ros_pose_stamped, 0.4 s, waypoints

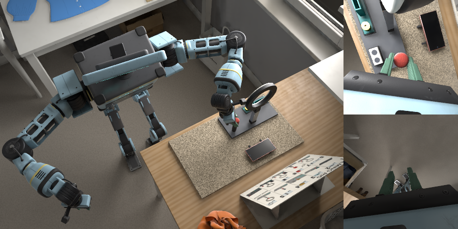R 501 -422 878, 0 0 -100, -51 -86 0, 34. L 475 411 877, 22 37 -90, 86 -51 0, 33. Base. Camera 1034 -176 2267, -47 20 -86, 48 88 -5
right_pose: {position: {x: 0.5013, y: -0.4220, z: 0.8782}, orientation: {x: -0.964, y: 0.264, z: -0.001, w: 0.001}}
right_gripper: {position: 0.0336}
left_pose: {position: {x: 0.4749, y: 0.4106, z: 0.8771}, orientation: {x: -0.847, y: -0.483, z: -0.193, w: 0.109}}
left_gripper: {position: 0.0328}
base: {forward: 0.0000, left: 0.0000, turn_left: 0.000}

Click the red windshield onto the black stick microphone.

right_pose: {position: {x: 0.5014, y: -0.4222, z: 0.8780}, orientation: {x: -0.964, y: 0.264, z: -0.001, w: 0.001}}
left_pose: {position: {x: 0.4750, y: 0.4107, z: 0.8660}, orientation: {x: -0.847, y: -0.483, z: -0.193, w: 0.109}}
left_gripper: {position: 0.0002}
base: {forward: 0.0000, left: 0.0002, turn_left: 0.000}
